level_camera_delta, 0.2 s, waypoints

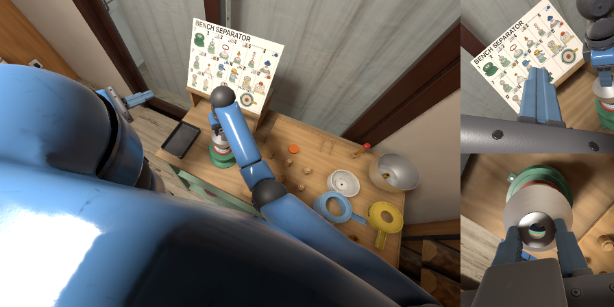R -34 646 427, -5 99 14, 95 1 30, 40. L -235 398 383, 71 21 67, 39 67 -63, 0. Base. Camera 882, 0 90 44, 100 0 0

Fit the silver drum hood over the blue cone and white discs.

R500523500500500500460 L500500500500500500501 B500500500
